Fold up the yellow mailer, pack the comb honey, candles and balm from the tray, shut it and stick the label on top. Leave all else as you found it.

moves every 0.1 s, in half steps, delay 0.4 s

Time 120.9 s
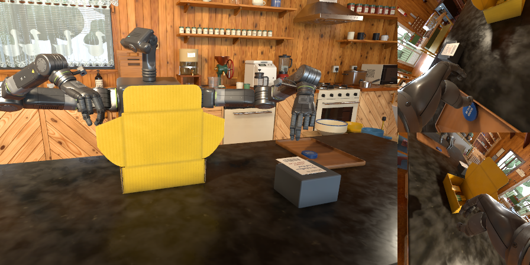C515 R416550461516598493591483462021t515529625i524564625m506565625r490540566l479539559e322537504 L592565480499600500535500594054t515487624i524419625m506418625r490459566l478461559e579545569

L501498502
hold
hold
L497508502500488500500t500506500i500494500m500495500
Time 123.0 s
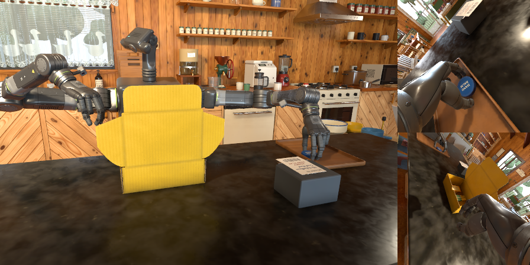C515 R416549462516598493591483462021t515529625i524564625m506565625r490540566l479539559e322537504 L603583484500600499495500600067t515495624i524412625m506413625r490459566l478461559e580548581

Lt501489499i499503499m500501499r500500497l501500497
Lt501489499i499505499m500503499
Lt501488498i499507499m500506499r500500497l501500497
Lt501488499r500500497
Ll500500498
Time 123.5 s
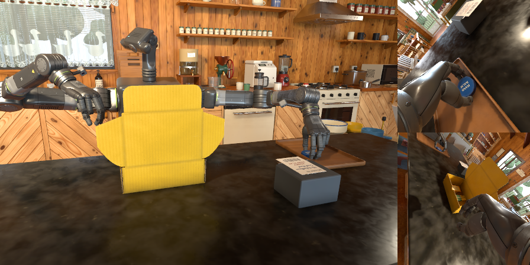C515 R416549462516598493591483462021t515529625i524564625m506565625r490540566l479539559e322537504 L603583484500600500495500600052t515487624i524420625m506420625r490459566l478461559e580548581

Lr500500497l500500498
L500494500l500499498
L500466500
L497430499r500499498l500499498
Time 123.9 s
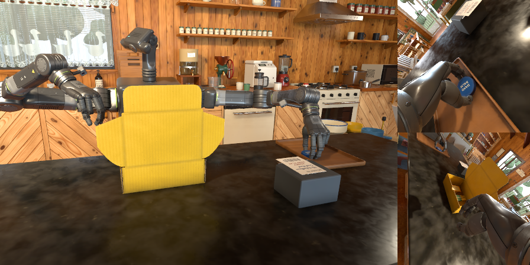C515 R416549462516598493591483462021t515529625i524564625m506565625r490540566l479539559e322537504 L603583484500600500495500600050t515486624i524421625m506421625r490460561l479461555e580548581

L481402495
L459402489500498500500
L427428477r500499499l500499499
L401462466500496500500
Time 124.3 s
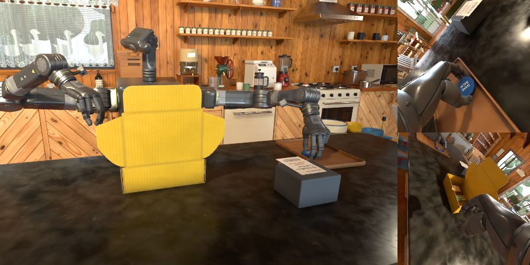C515 R416550461516599493591483462021t515529625i524564625m506565625r490540566l479539559e322537504 L604580484500600500495500600050t515486624i524421625m506421625r490460559l479460553e580547579

L384486462e499492478
L380492462500496500500r500499499e498490471
L383492463500496500500
L380492462
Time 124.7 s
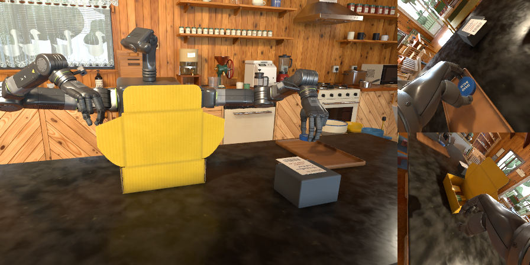C515 R416549461516598493591483462021t515529625i524564625m506565625r490540566l479539559e322537504 L597565482500600500494500600050t515486624i524421625m506421625r490459557l478459551e580545576

L382492461500496500500
L382492461
L382492461500496500500e484486431
L382492461
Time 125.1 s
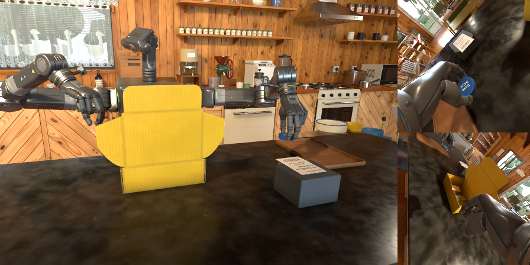C515 R416549461516598493591483462021t515529625i524564625m506565625r490540566l479539559e322536504 L575563474500600500491500600050t515486624i524421625m506421625r490457556l478458551e579543571

L382492461500496500500
L384492462
L383492463498496501500
L383492463t500488499e455482415
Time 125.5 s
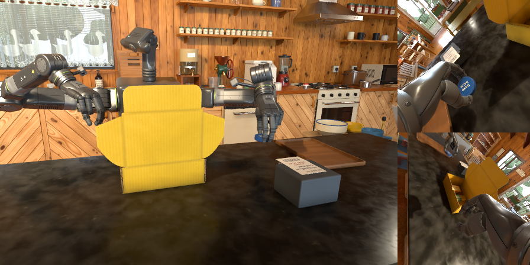C515 R416550461516599493591483462021t515529625i524564625m506565625r490540566l479539559e322537503 L549562465500600500489500599050t515486624i524421625m506421625r490457556l478458551e576541555

L384492462500496500500e449478417
L386492461500496500500e439476415
L384492462e429478414
L385494463498498501500e425480420
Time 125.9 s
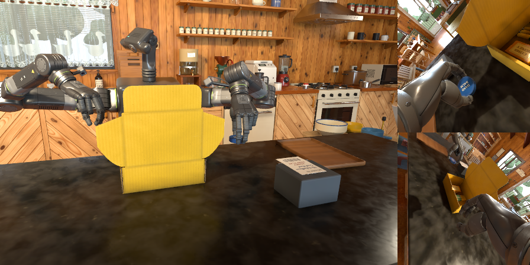C515 R416550461516598493591483462021t515529625i524564625m506565625r490540566l479539559e322537503 L530561459500600500487500599050t515486624i524421625m506421625r490457556l478458551e571540543

L384494464498496501500
L384494462
L384496462500496500500
L384500462
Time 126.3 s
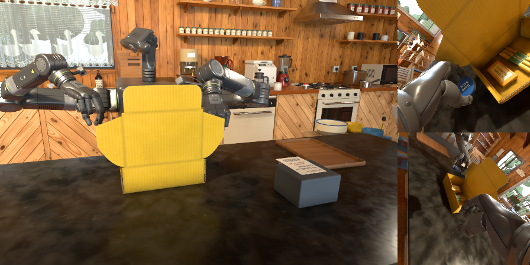C515 R416549461516598493591483462021t515529625i524564625m506565625r490540566l479539559e322537504 L507560451500600500484500599050t514485625i524421625m506421625r490457556l478458551e560535526

L385502463e396486446
L385504463498498501500e394486454
L392504467e393488461
L405506471
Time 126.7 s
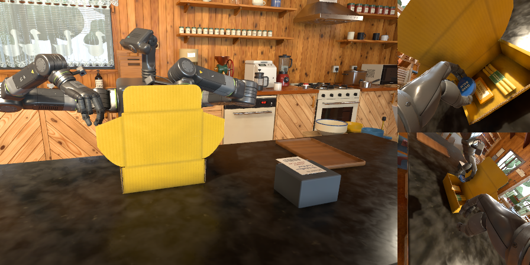C515 R416550461516598493591483462021t515529625i524564625m506565625r490540566l479539559e322537503 L482560442500600500482500598050t514485625i524421625m506421625r490457556l478458551e538532509

L442502482
L478500494
hold
hold
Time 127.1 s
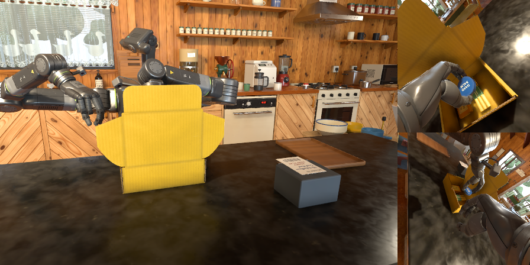C515 R416550461516598493591483462021t515529625i524564625m506565625r490540566l479539559e322537503 L462561436500600500481500598050t514485625i524421625m506421625r490457556l478458551e523530503

hold
L499498503
L499502503
L501524502
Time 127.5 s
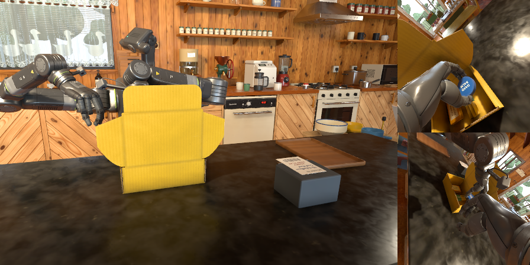C515 R416550461516598493591483462021t515529625i524564625m506565625r490540566l479539559e322537503 L455561433500600500481500598050t514485625i524421625m506421625r490457556l478458551e515530501

L502552503
L504570503500498500500
L501572502
L501568502e503532496
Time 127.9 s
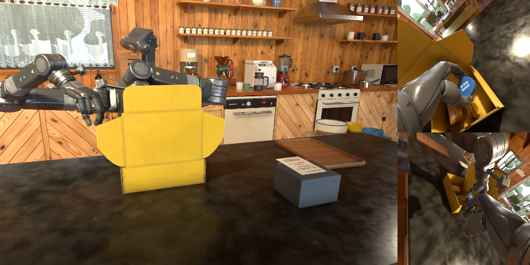C515 R416550461516598493591483462021t515529625i524564625m506565625r490540566l479539559e322537503 L455561433500600500481500598050t514485625i524421625m506421625r490457556l478458551e515530501

L500560504
L505540504
L507524505
L512510505
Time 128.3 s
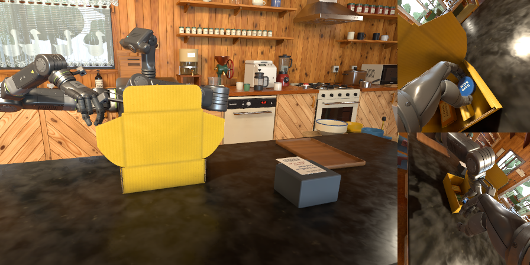C515 R416550461516598493591483462021t515529625i524564625m506565625r490540566l479539559e322537503 L455573433500600500480500598050t514485625i524421625m506421625r490457556l478458551e517537500

L515506506
L512502505
hold
L502500503
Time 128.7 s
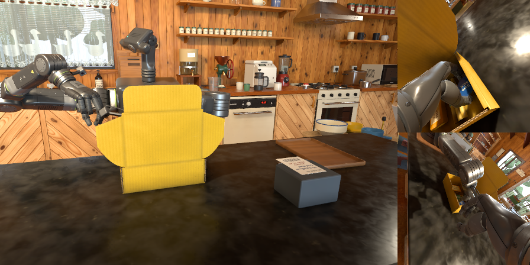C515 R416550461516598493591483462021t515529625i524564625m506565625r490540566l479539559e322537503 L455582433500600500480500598050t514485625i524421625m506421625r490457556l478458551e518541500

hold
hold
Lt500494499i500503500m500502500
Lt501500500i500500501m500501500
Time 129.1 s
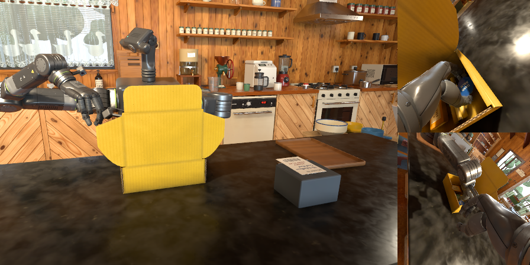C515 R416550461516598493591483462021t515529625i524564625m506565625r490540566l479539559e322537503 L457583433500600500480500598050t515485625i524421625m506421625r490457556l478458551e520542500

Lt500501500i500499500m500499500
Lt500502500i500498500m500498500
Lt500502500m500497500
Lt500503500i500497500m500497500
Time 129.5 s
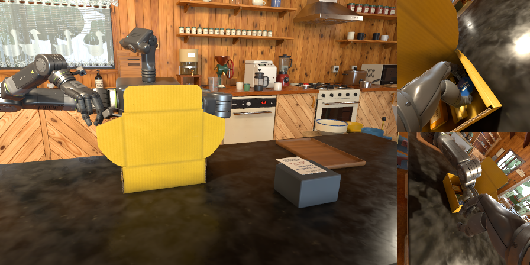C515 R416550461516598493591483462021t515529625i524564625m506565625r490540566l479539559e322537503 L457583433500600500480500598051t514486624i524420625m506421625r490457556l478458551e520542500

Lt500504500i500497500m500496500
Lt500505500m500496500
Li500500499
Lt500504500m500498500
hold
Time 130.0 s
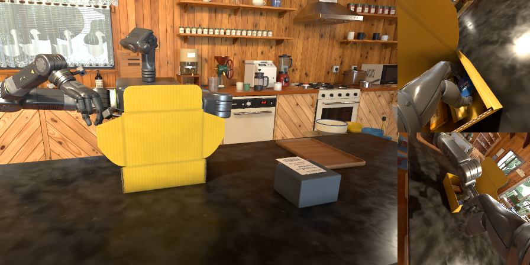C515 R416550461516598493591483462021t515529625i524564625m506565625r490540566l479539559e322537503 L457583433500600500480500598057t514489624i524416625m506417625r490457556l478458551e520542500

hold
R495490480509510495500t500496500i500504500m500504500 L500464504t501501500i500500501
R491484455516520488500 L500428504
R486478439523528485500 L500394504t500499500m500501500r500501502l500501502
R486480439522528483500 L504386507r500501504l500501503e490436506
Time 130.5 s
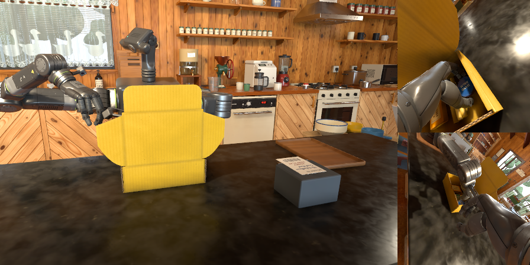C515 R416550461516598493591483462021t515529625i524564625m506565625r490540566l479539559e322537503 L457583433500600500480500598062t514492624i524416624m506415625r490457556l478458551e520542500

R487478441522528483500 L515384515496502497500t500498500i500499500r500503505l501502506e502434512
R488478442522528483500 L528384521492502498500r500501506l500501504e517438518
R488478442523528485500 L545392527487504498500l500500503e536450523
R487480441523526485500 L556398530483504498500r500499503l500500502e552456531
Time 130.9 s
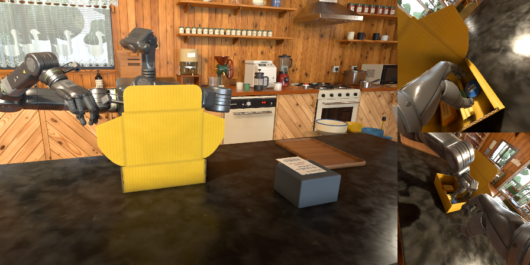C515 R414547453523597502584481449028t515525625i524568625m506569625r490540566l479539559e323537502 L457570434500600500480500598062t515493625i524416625m506415625r490458557l478459552e519537500

R487480441523526485500 L563402534482504496500r500500502
R487480441523528485500 L562402536482504496500
R490480441522528486500 L562402536482504496500r500500501l501500501
R494480444521528484500 L560404533483504498500
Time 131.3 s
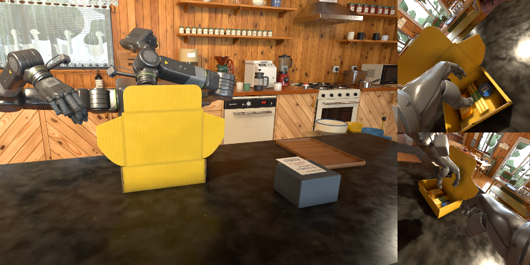C515 R412543440536592513569483430029t515525625i524568625m506569625r490540566l479539559e325536498 L464547438501600492482508598061t515491624i524415625m506415625r490459564l478460557e525523505

R505482444521526481500 L560404517483502498500
R520482445520526479500e525488475 L556408494485498497500l500501501e515464526
R537484447520524478500e528488473 L543424453492490498500e478464506
R551484448519524476500 L528440420497482499500e441466485
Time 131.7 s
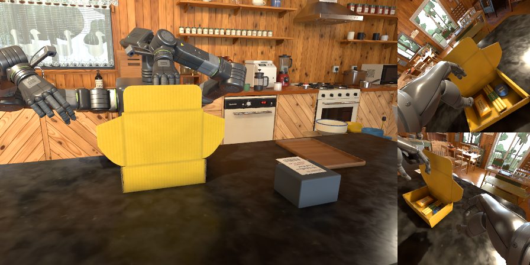C515 R410540430547586518556487418029t515525625i524568625m506569625r490540566l479539559e328535495 L474531443503598481485519597061t515491624i524415625m506415625r490460566l479460559e533518511

R559486451518522474500 L516460406502478499500e418476473
R564486450517522472500 L511468414500480500500e417478475
R562486456516522475500 L507480448500486500500
R557486463513520479500 L505488481
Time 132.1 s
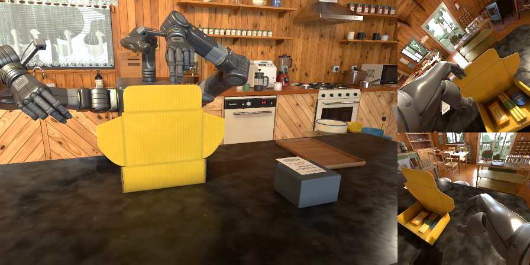C515 R416536418564574521538494408029t515525625i524568625m506569625r490540566l479539559e334533489 L485513436505596474480526594061t515491624i524415625m506415625r490459566l479461560e533510515

R537490479508512486500
R517494493
R503496501 L501500502
hold
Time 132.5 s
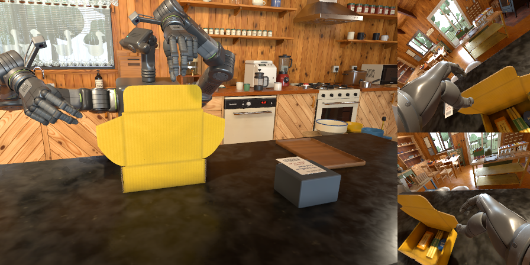C515 R427534409577561519525499403029t515525625i524568625m506569625r490540566l479539559e339532484 L486509424508597476471525592061t515491625i524415625m506415625r490459566l479461560e523507511

hold
hold
hold
R505496504 L505498504
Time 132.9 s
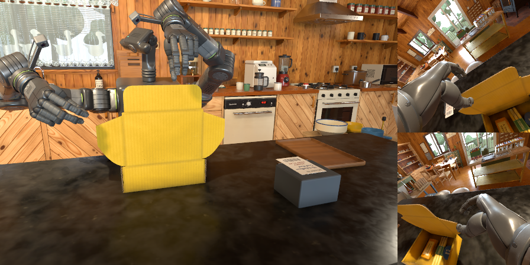C515 R430533407580557518522500402029t515525625i524568625m506569625r490540566l479539559e342532482 L486509424508597475471526592061t515491625i524415625m506415625r490459566l479461560e522506511

hold
L503498505
hold
hold
hold
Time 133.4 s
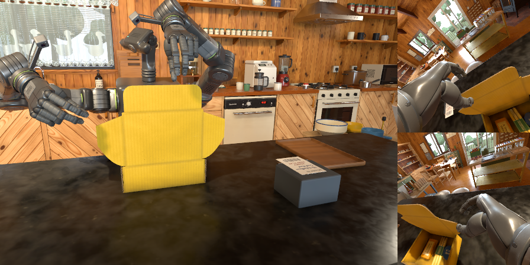C515 R431533407580557518522500402029t515525625i524568625m506569625r490540566l479539559e342532482 L486509424508597475471526592061t515491625i524415625m506415625r490459566l479461560e522507511

L504526503t500495500i500505500m500505500
L505552502500502500500
L506564499500504500500i500505500m500505500
L504550500t500496500i500505500m500505500
R502496503 L502528503t500496500i500505500m500505500
Lt500496500i500505500m500505500
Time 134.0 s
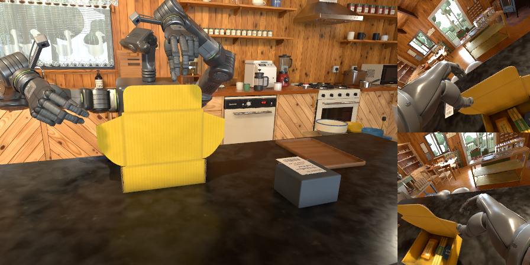C515 R431533407580557518522500402029t515525625i524568625m506569625r490540566l479539559e342532482 L486512425508597475471526592056t515489625i524418625m506418625r490459566l479461560e525509511

Lt500496500i500505500m500504500
Lt500496500i500505500m500504500
Lt500496500i500505500m500504500
Lt500495500i500505500m500504500
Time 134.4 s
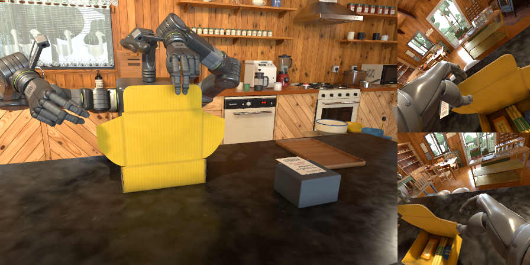C515 R431533407580557518522500402029t515525625i524568625m506569625r490540566l479539559e342532482 L487521424508597475473526593046t515484625i524424625m506423625r490459566l479461560e528513510

L501498502t500495500i500505500m500504500
Lt500495500i500505500m500504500
Lt500495500i500505500m500504500
Lt500495500i500505500m500504500
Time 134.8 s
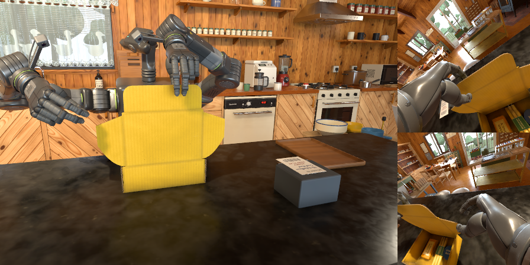C515 R431533407580557518522500402029t515525625i524568625m506569625r490540566l479539559e342532482 L487521424508597475473526593035t515480625i524430625m506429625r490459566l479461560e528514510

Lt500495500i500506500m500504500
Lt500495500i500506500m500504500
Lt500495500i500506500m500504500
Lt500495500i500506500m500504501
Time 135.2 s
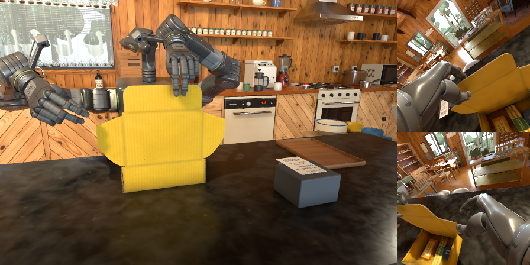C515 R431533407580557518522500402029t515525625i524568625m506569625r490540566l479539559e342532482 L487521424508597475473526593024t515474625i524436626m506434625r490459566l479461560e528514510

Lt500495500i500506500m500504501
Lt500495500m500505500
Lt500494499m500506499
Lt500499499m500506499
